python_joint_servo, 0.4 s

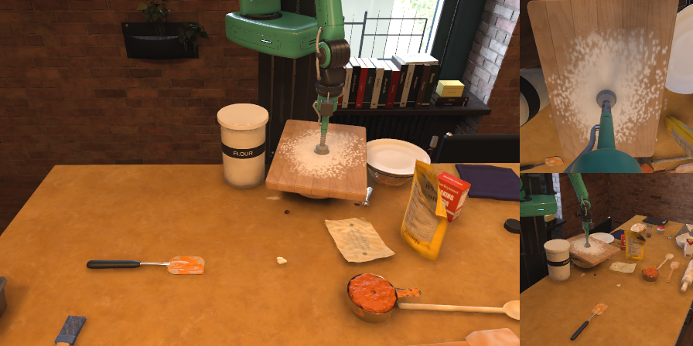R joints -70 37 25 97 -1 21 37, 197 374 126, 1 0 -100, -56 83 -1, 40. Torso joints 981. Camera 987 895 687, -59 -57 -57, -70 72 0
arm.servo_j([-1.221, 0.640, 0.437, 1.701, -0.018, 0.363, 0.640])
arm.gripper.move(0.040)
torso.move(0.981)

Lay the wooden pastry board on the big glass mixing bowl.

arm.servo_j([-1.221, 0.526, 0.408, 1.765, -0.015, 0.441, 0.636])
